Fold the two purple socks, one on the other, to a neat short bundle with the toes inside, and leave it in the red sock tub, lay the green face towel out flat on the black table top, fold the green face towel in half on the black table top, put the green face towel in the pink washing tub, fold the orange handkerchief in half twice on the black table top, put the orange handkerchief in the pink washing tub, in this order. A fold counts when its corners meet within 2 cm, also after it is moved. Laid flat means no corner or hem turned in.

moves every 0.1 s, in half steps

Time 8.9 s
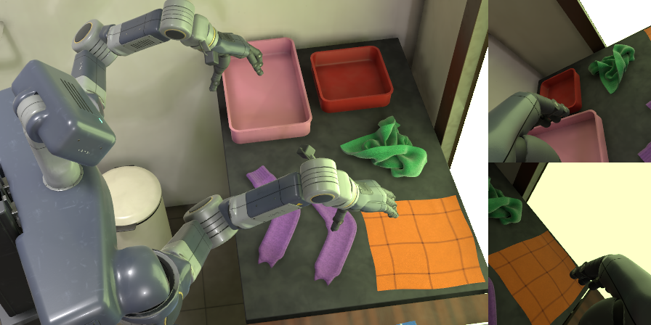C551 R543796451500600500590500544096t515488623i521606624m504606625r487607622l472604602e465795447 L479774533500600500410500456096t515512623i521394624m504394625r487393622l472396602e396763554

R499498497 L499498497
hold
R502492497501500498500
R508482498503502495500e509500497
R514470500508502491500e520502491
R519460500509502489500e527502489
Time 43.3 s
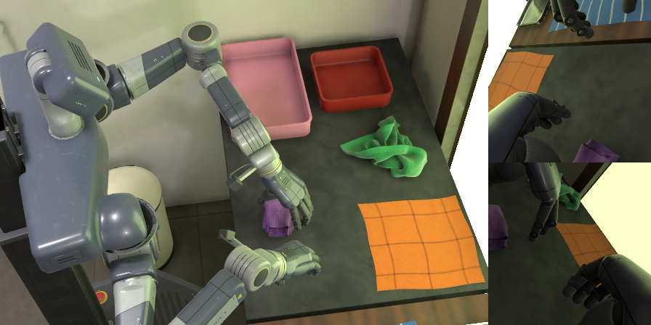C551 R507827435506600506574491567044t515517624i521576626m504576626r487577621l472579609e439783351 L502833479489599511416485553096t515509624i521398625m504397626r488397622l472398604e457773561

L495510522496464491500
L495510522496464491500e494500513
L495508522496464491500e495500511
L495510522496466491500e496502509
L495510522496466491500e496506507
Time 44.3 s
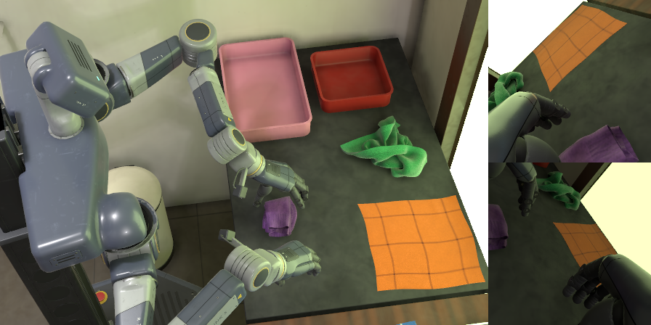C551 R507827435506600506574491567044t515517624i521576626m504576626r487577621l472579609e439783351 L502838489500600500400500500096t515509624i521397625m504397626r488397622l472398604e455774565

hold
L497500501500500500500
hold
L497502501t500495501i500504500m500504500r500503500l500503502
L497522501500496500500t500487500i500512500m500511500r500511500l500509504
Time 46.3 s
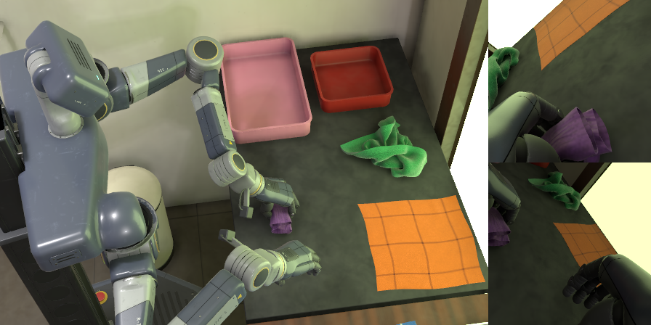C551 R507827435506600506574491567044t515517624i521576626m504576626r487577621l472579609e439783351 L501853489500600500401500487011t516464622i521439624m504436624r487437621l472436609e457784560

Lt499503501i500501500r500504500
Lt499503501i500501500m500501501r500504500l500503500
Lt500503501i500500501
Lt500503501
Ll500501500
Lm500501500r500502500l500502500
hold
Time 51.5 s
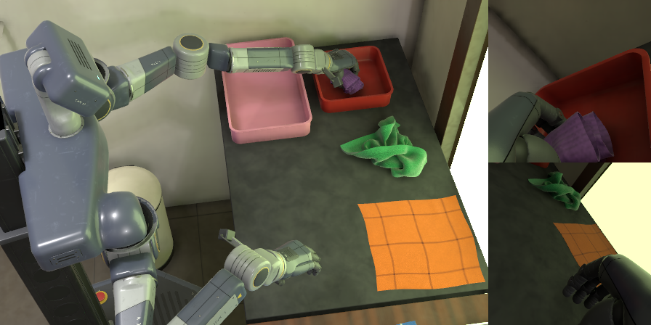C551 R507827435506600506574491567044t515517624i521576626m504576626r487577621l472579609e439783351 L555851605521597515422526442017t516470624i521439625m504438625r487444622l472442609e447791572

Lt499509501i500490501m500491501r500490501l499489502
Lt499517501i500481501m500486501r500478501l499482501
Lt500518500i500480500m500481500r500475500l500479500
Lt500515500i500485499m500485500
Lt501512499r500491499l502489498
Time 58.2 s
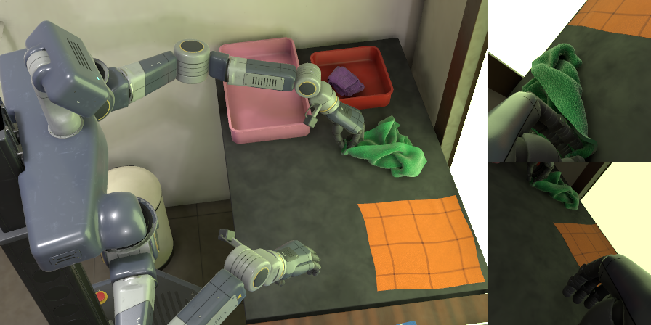C551 R507827435506600506574491567044t515517624i521576626m504576626r487577621l472579609e439783351 L549853546501600500404501526003t515466625i521446626m504448626r487452622l472448610e448794570

Lt500492499i500507498m500505500
Lt501488497i500507498m500503499
L495502502t502475491i499513495m501506497
L495492502500498500500t504464483i498520491m501509494e500490504
L493478501t504462482i498521491m501510495e497484510
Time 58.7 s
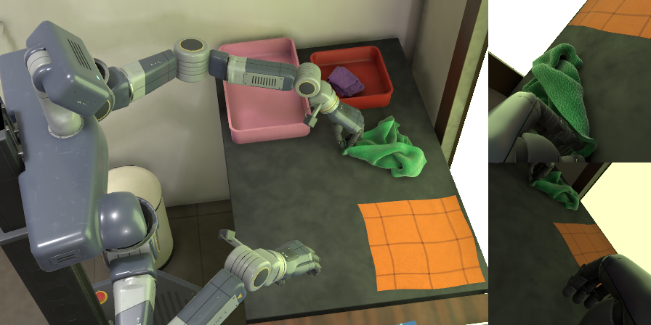C551 R507827435506600506574491567044t515517624i521576626m504576626r487577621l472579609e439783351 L549852546501600500403501526000t515464625i521448626m504450626r487453622l472451610e448793571

L493460501499496497500e493480514
L491446500498494495500e490474520
L491432500499494493500
L487422498499494493500
L486418497499490493500t504463482
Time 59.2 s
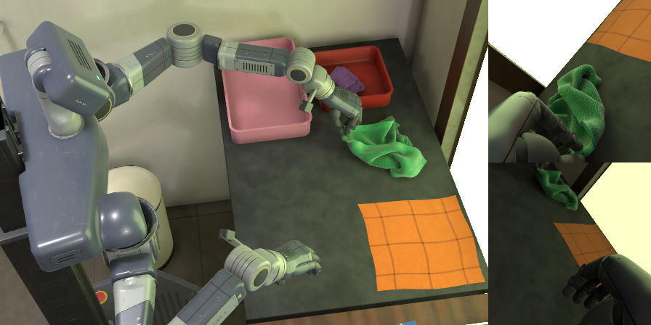C551 R507827435506600506574491567044t515517624i521576626m504576626r487577621l472579609e439783351 L547835546506600500402506520000t515464625i521448626m503450626r487453622l472451610e444785577

L482418495499488493500e486458520
L479414492499488493500e484450519
L475410487500484491500e479446519
L470410485500480491500m502510494e478444516
L469410482500480491500e481446511
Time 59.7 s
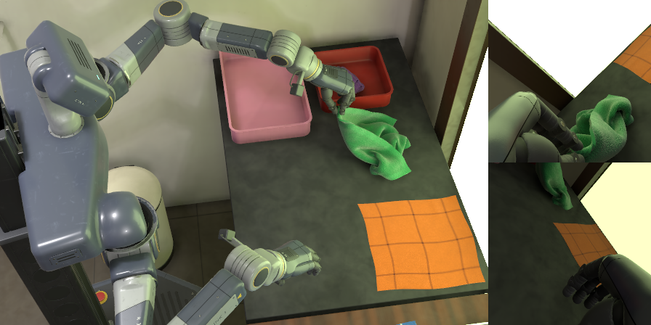C551 R507827435506600506574491567044t515517624i521576626m504576626r487577621l472579609e439783351 L541812543514599501401514505000t515464625i521448626m505450626r487453622l472451610e439772582

L469416482500482491500e487448504
L472426484502482492500e488452501
L475438487501484494500e492462498
L480454490500490496500e495472497
L490476497
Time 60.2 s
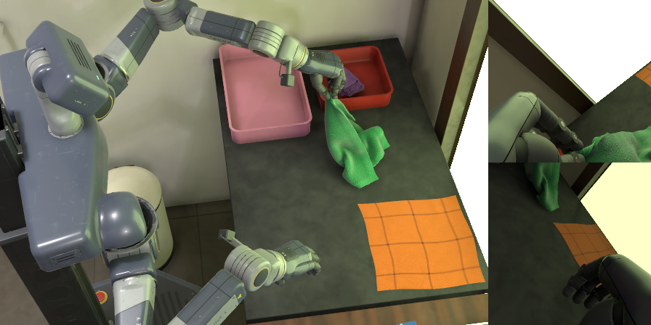C551 R507827435506600506574491567044t515517624i521576626m504576626r487577621l472579609e439783351 L535795539520598504402521493000t515464625i521448626m507449626r487453622l472451610e436760583

L496492500500498500500
hold
L498500499
hold
hold
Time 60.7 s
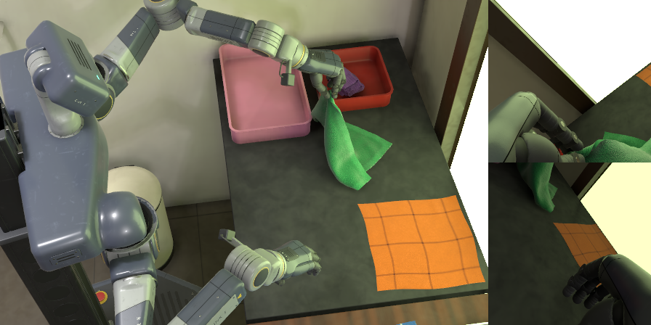C551 R507827435506600506574491567044t515517624i521576626m504576626r487577621l472579609e439783351 L535795539520598504402520492000t515464625i521448626m507449626r487453622l472451610e436759582

hold
hold
hold
hold
hold
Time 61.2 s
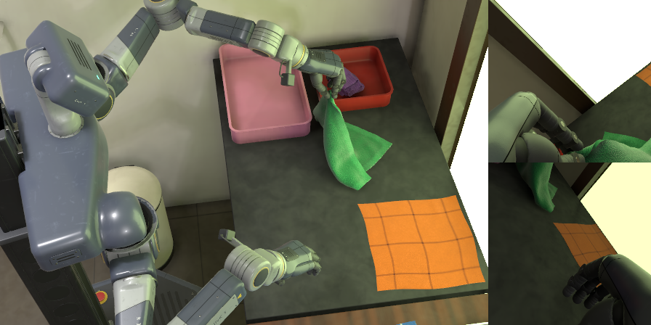C551 R507827435506600506574491567044t515517624i521576626m504576626r487577621l472579609e439783351 L535795539520598504402520492000t515464625i521448626m507449626r487453622l472451610e436759582

hold
hold
hold
hold
Rt500499500i500501500m500501500r500501500l500501500 L494492499501506498500
Rt500491500i500509500m500509500r500509500l501506500 L488484496504514497500
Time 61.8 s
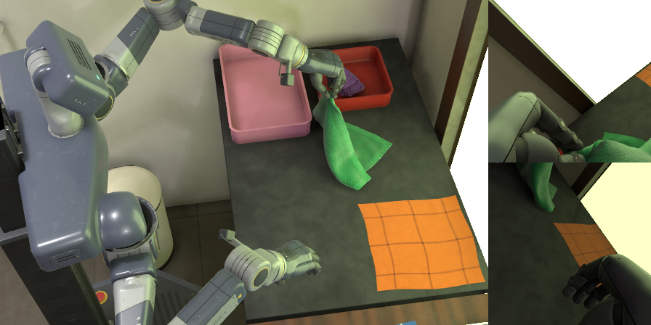C551 R507827435506600506574491567044t515517624i521576626m504576626r487577621l472579609e439783351 L535795539520598504402521494000t515464625i521448626m507449626r487453622l472451610e436759583

L485478495506518496500
R497498501500502500500 L484476492506520496500
R501496507505504503500l500503500 L480470490506526496500
R504494515511504505500l499503500 L479466489508530497500
R505490521518504509500 L477464488509532496500e481496511
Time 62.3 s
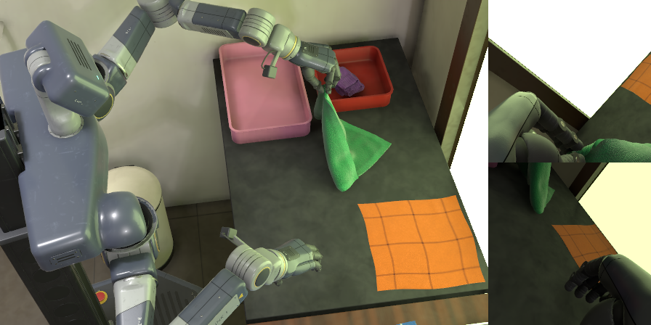C551 R508826437504599510576490565062t515508624i521585626m504585626r487585621l473587609e440784351 L531787537524597506404523516000t516463625i521448626m507449626r487453622l472451610e432759585

R507488526523508512500 L475464487509532496500
R508486533527510513500 L475462487509532496500
R509486536530510515500 L475462487509534496500
R509486536530510515500 L477464488509534496500
R511486537529510517500 L477464488509534496500i498521490
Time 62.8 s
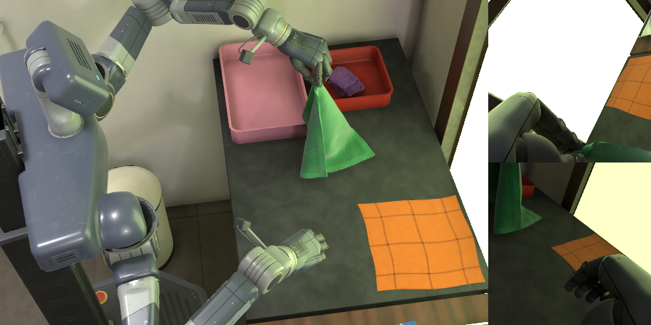C551 R510823446493594535582486555062t515508624i521585626m504585626r487585621l472588609e444792353 L525778533530595506415524547000t516463625i521448626m507450626r487453622l472451610e428760588

R511486537529510517500e517526511 L475462487509534496500e498500499
R509486536532510516500e512528511 L474462489511534496500
R508486538532510516500 L474462489511534496500
R508486538530512515500 L475462487509534496500
R508486538530512515500 L477462488509534496500
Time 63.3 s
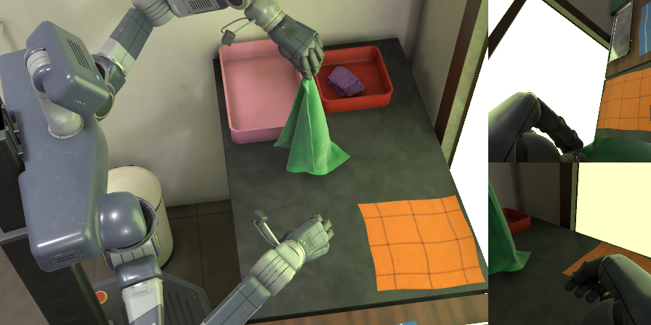C551 R513819458484578561589485542062t515508624i521585626m504585626r487585621l472588609e448800357 L519768530536593504436522573000t517463625i522447626m507450626r487453622l472451610e429760587

R508488538530510515500 L477464488509534496500
R508488538530510515500 L475464487509532496500
R508488538532510516500e511534519 L475464487511532496500e513486491
R508488538532510516500 L477466488511530496500e513484487
R508488538529510517500 L480468490508528497500e516488486
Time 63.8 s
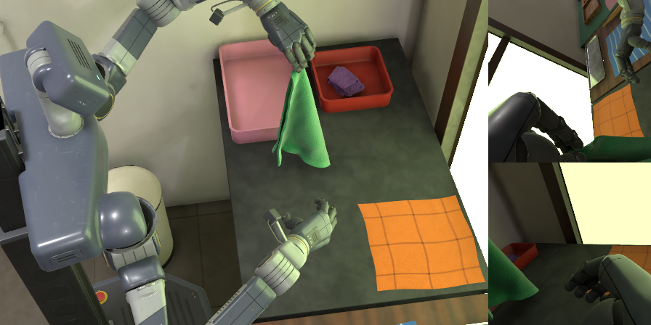C551 R515815469481553582595489530062t515508624i521585626m504585626r487585621l472588609e450810362 L513758526540592500462516591000t517462625i522447627m507450626r487453622l472451610e432758585

R507490539529512517500 L484472492506524496500e513490488
R508490538530512515500 L486476493505520498500
R506490537529510514500 L487484495505514498500
R505490534527508513500 L490488497503510499500e513506491
R503492526520506510500 L492490498501508498500e518512491
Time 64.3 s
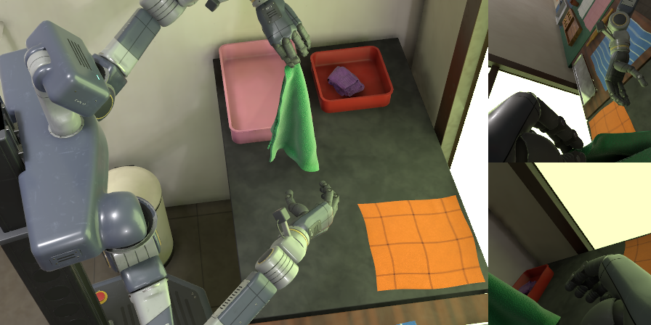C551 R518811479483526595598497519062t515508624i521585626m504585626r487585621l472588609e451819368 L510752525542591498478513597000t518462625i522446627m507450626r487453622l472451610e435756582

R502494519514506507500 L495494497501506498500e515510492
R501496512511504505500 L495494497502504501500e511502492
R498496508507502504500 L495496497502504501500
L496496498
L497498501
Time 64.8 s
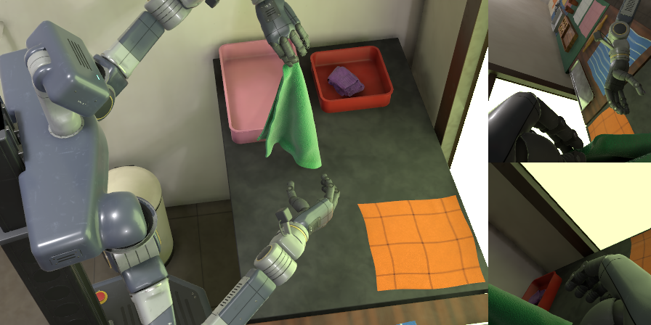C551 R519810483485517597599500516062t515508624i521585626m504585626r487585621l472588609e452822371 L510751524542591497482512598000t518462625i522446627m507450626r487453622l472451610e438758581

hold
hold
hold
hold
R497498501
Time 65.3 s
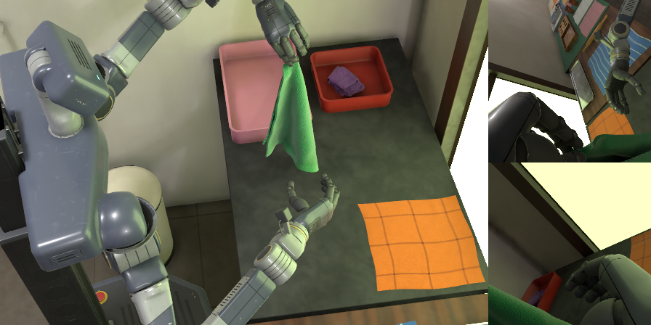C551 R519810483485517597599500516062t515508624i521585626m504585626r487585621l472588609e452822371 L510751524542591497482512598000t518462625i522446627m507450626r487453622l472451610e438757581

R496498503
hold
hold
hold
hold
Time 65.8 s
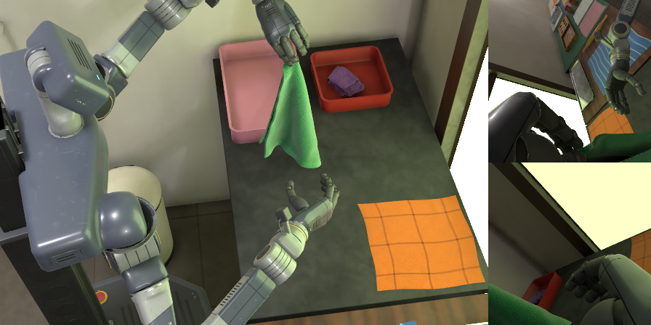C551 R518810483485517597599500516062t515508624i521585626m504585626r487585621l472588609e452822371 L510751524542591497482512598000t518462625i522446627m507450626r487453622l472451610e438757581

hold
hold
hold
hold
hold
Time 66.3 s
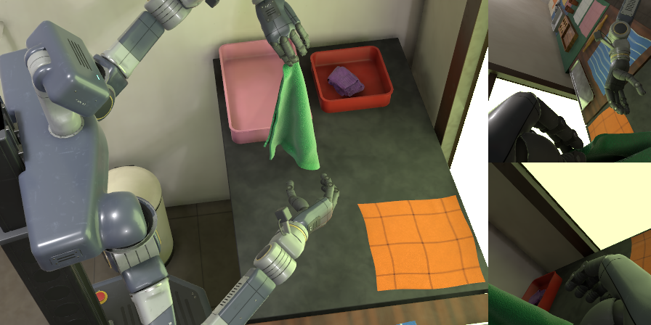C551 R518810483485517597599500516062t515508624i521585626m504585626r487585621l472588609e452822371 L510751524542591497482512598000t518462625i522446627m507450626r487453622l472451610e438757581

hold
hold
hold
hold
hold
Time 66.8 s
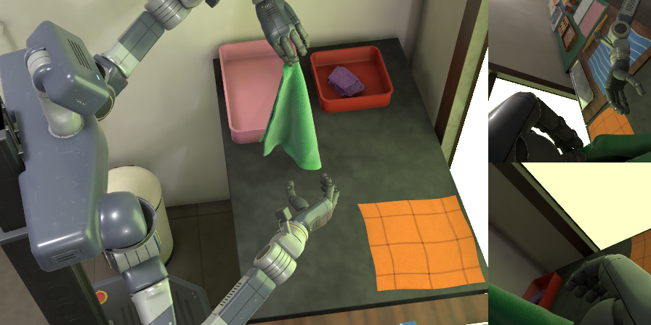C551 R518810483485517597599500516062t515508624i521585626m504585626r487585621l472588609e452822371 L510751524542591497482512598000t518462625i522446627m507450626r487453622l472451610e438757581

hold
hold
hold
hold
hold
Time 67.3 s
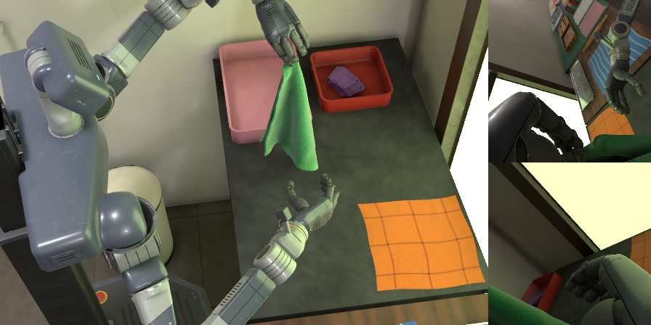C551 R518810483485517597599500516062t515508624i521585626m504585626r487585621l472588609e452822371 L510751524542591497482512598000t518462625i522446627m507450626r487453622l472451610e438757581

hold
hold
hold
hold
hold
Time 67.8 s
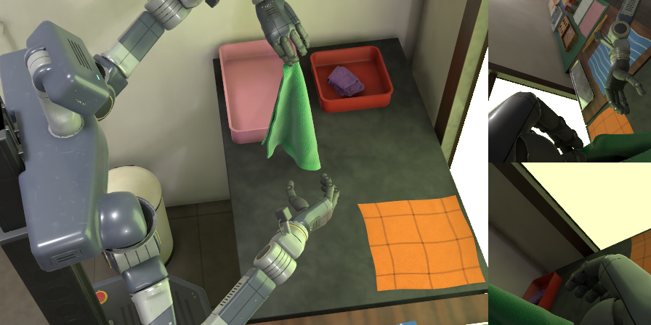C551 R518810483485517597599500516062t515508624i521585626m504585626r487585621l472588609e452822371 L510751524542591497482512598000t518462625i522446627m507450626r487453622l472451610e438757581

hold
hold
hold
hold
hold
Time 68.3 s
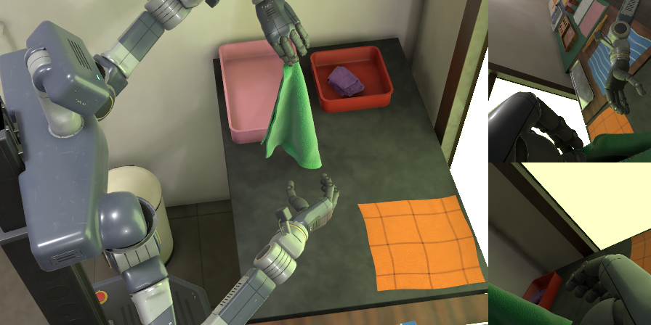C551 R518810483485517597599500516062t515508624i521585626m504585626r487585621l472588609e452822371 L510751524542591497482512598000t518462625i522446627m507450626r487453622l472451610e438757581

hold
hold
hold
hold
hold
